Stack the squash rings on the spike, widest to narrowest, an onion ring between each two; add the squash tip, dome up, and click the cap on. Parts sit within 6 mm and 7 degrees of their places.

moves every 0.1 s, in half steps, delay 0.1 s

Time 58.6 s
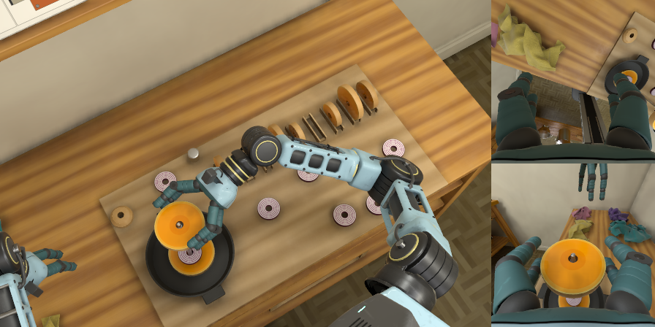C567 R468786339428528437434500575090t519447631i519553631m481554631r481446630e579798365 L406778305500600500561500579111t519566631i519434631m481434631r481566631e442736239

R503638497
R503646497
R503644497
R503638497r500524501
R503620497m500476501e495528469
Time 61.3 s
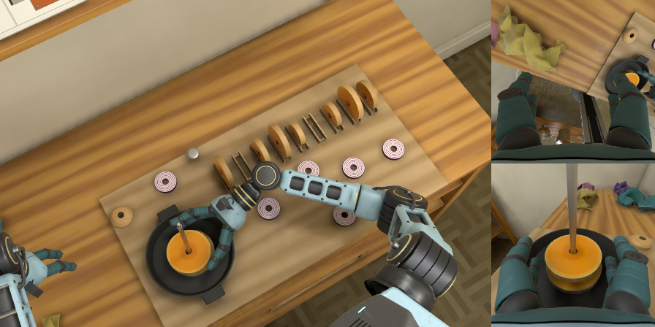C567 R472832343427528437435500576112t519434631i519566631m481562633r481439633e584810352 L406778305500600500561500579111t519566631i519434631m481434631r481566631e442736239

R588476557504500495500m500503498
R605478556508498491500r500498499
R618486553513498485500
R625492551516498482500e593426524
R623498553518498479500
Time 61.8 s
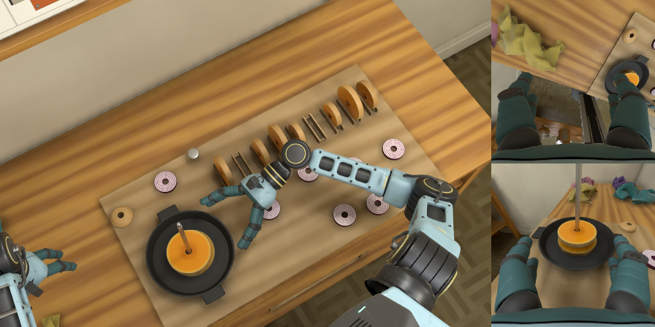C567 R491828354429534439435500576112t519434631i519566631m481566631r481434631e598803356 L406778305500600500561500579111t519566631i519434631m481434631r481566631e442736239

R613504552519498477500
R595508552518498479500
R573510550516498482500
R547508535
hold
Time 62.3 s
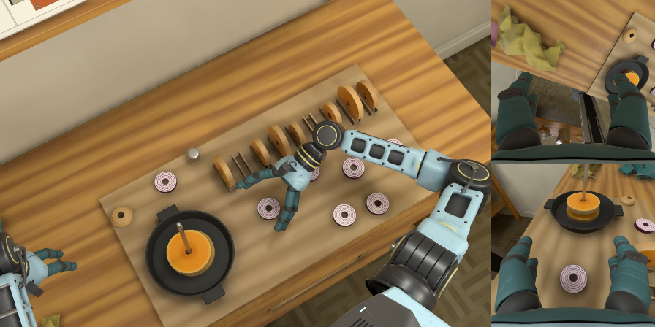C567 R510830365434550444435500576112t519434631i519566631m481566631r481434631e612789360 L406778305500600500561500579111t519566631i519434631m481434631r481566631e442736239

hold
hold
R503498500501500498500
hold
R501498498
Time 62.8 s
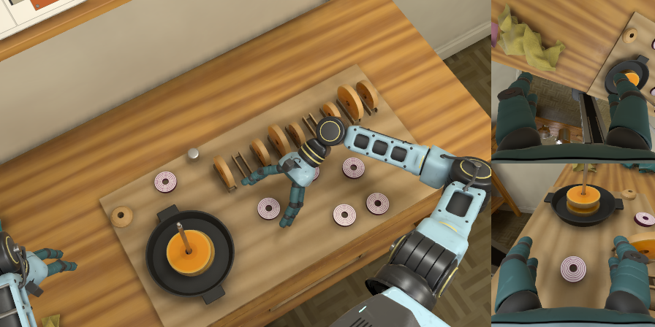C567 R512830367436552444434500575112t519434631i519566631m481566631r481434631e613787360 L406778305500600500561500579111t519566631i519434631m481434631r481566631e442736239

R501500496t500506500i500494500m500494500r500506500
R501510496t500512500i500488500m500488500r500512500
R501520496t500511500i500488500m500488500r500512500
R501536498t500511500i500489500m500489500r500511500
R501546498t500511500i500489500m500489500r500511500
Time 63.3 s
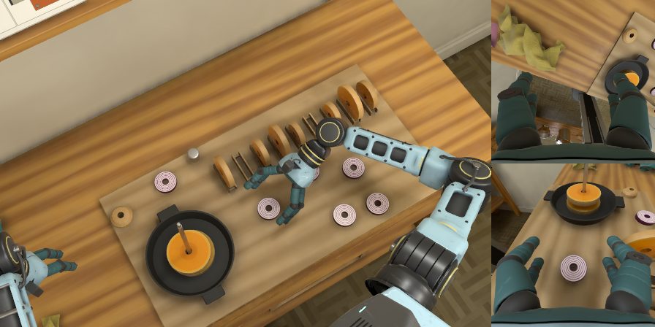C567 R512832367436553444434500575094t519445632i519555631m481555631r481445631e613787360 L406778305500600500561500579111t519566631i519434631m481434631r481566631e442736239

R501546498t500510500i500489500m500490500r500510500
R501542496501500498500t500503500i500494500m500494500r500506500
R501530496t500502500
R501520496t500503500i500495500m500495500r500505500
Rt500510499i500485499m500485499r500515499
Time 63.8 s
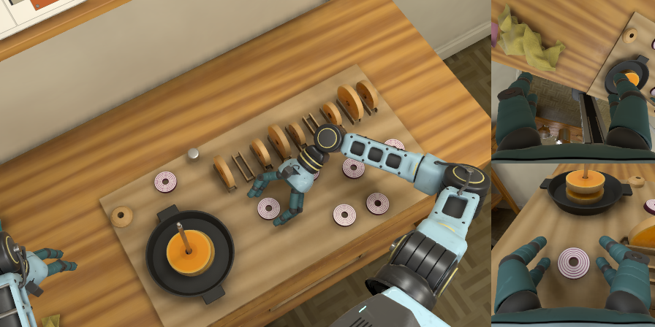C567 R513840367436553444434500575074t519455632i519545631m481545631r481455631e611792358 L406778305500600500561500579111t519566631i519434631m481434631r481566631e442736239

R501504498t500501500i500497500m500497500r500503500
Ri500502500m500503500r500498500
Rt500496500m500507500
Rm500508500r500495500
Rr500498500
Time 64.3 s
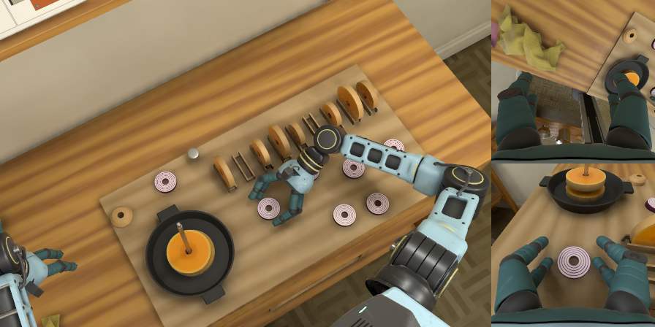C567 R513841367436553444434500575069t519457631i519542631m481540631r481458631e611792358 L406778305500600500561500579111t519566631i519434631m481434631r481566631e442736239

Rt500505500i500495500m500496500r500506500
Rt500512500i500489500m500489500r500511500
Rt500512500i500489500r500511500
Rt500502500i500497500m500495500r500504500
Rt500507499i500488498m500486498r500513498
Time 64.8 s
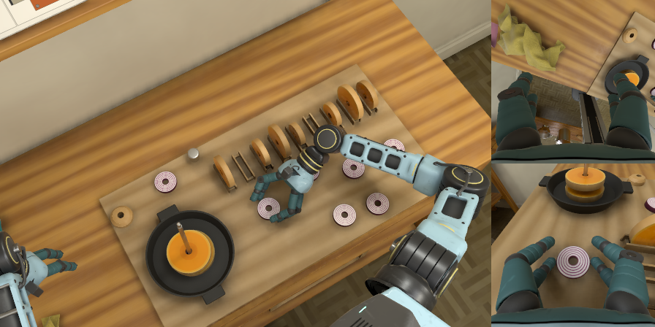C567 R512841367436553445434500575050t519468631i519533632m481536632r481465632e611792358 L406778305500600500561500579111t519566631i519434631m481434631r481566631e442736239

Rt500512497i500480495m500478495r500522495
Rt500516496i500476493m500473493r500526493
Rt500498501i500505501m500496500r500503500
Rm500496500
R501492496m500495500r500503500
